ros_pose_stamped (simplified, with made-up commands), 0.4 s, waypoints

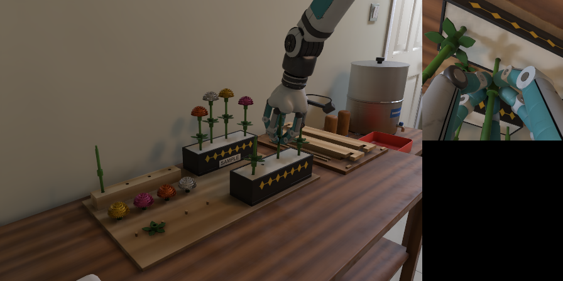R 553 -332 143, 21 -11 -97, 75 66 9, 15, tips 0 -15 146, 15 -5 146, 9 13 146, -9 12 147, -14 -4 145. Base. Camera 278 477 441, 49 -80 -34, -86 -51 -2
pose: {position: {x: 0.5530, y: -0.3321, z: 0.1427}, orientation: {x: 0.414, y: 0.902, z: -0.005, w: 0.121}}
gripper: {position: 0.0145}
thumb: {thumb_x: 0.0000, thumb_y: -0.0150, thumb_z: 0.1458}
index: {index_x: 0.0152, index_y: -0.0050, index_z: 0.1461}
middle: {middle_x: 0.0091, middle_y: 0.0129, middle_z: 0.1463}
ring: {ring_x: -0.0089, ring_y: 0.0120, ring_z: 0.1466}
little: {little_x: -0.0140, little_y: -0.0043, little_z: 0.1454}
base: {forward: 0.0000, left: 0.0000, turn_left: 0.000}

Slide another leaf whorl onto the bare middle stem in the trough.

pose: {position: {x: 0.5531, y: -0.3322, z: 0.1443}, orientation: {x: 0.414, y: 0.902, z: -0.005, w: 0.121}}
gripper: {position: 0.0331}
thumb: {thumb_x: 0.0000, thumb_y: -0.0241, thumb_z: 0.1470}
index: {index_x: 0.0237, index_y: -0.0078, index_z: 0.1464}
middle: {middle_x: 0.0145, middle_y: 0.0191, middle_z: 0.1463}
ring: {ring_x: -0.0151, ring_y: 0.0203, ring_z: 0.1467}
little: {little_x: -0.0232, little_y: -0.0079, little_z: 0.1465}
base: {forward: 0.0000, left: -0.0001, turn_left: 0.000}
